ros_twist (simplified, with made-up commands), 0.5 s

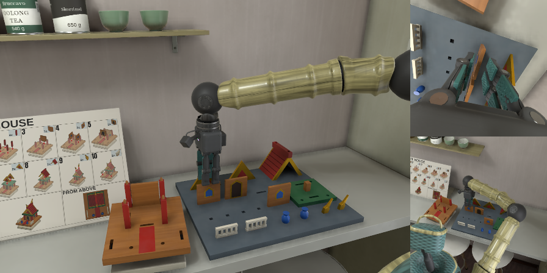R 745 87 108, 0 0 -100, 100 6 0, 27. Camera -17 289 535, 90 -23 -36, -25 -97 -2

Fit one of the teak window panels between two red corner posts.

twist: {linear: {x: 0.001, y: 0.001, z: -0.038}, angular: {x: 0.00, y: 0.01, z: 0.00}}
gripper: {position: 0.027}
